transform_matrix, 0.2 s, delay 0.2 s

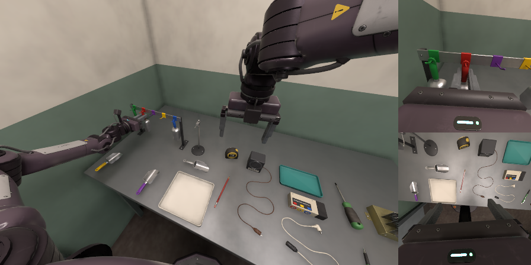R 442 -36 371, 0 0 -100, 0 -100 0, 110. L 692 493 184, 98 -17 -13, -17 -99 0, 14. Base. Camera 136 23 637, 72 17 -67, 23 -97 0
right matrix: 1.000 0.000 -0.002 0.442 0.000 -1.000 -0.002 -0.036 -0.002 0.002 -1.000 0.371; gripper: 0.110
left matrix: 0.127 -0.169 0.977 0.692 -0.026 -0.986 -0.167 0.493 0.992 -0.004 -0.130 0.184; gripper: 0.014
base: 0.000 0.000 0.000

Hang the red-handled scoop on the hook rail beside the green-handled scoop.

left matrix: 0.128 -0.173 0.977 0.693 -0.025 -0.985 -0.171 0.493 0.991 -0.003 -0.130 0.183; gripper: 0.036
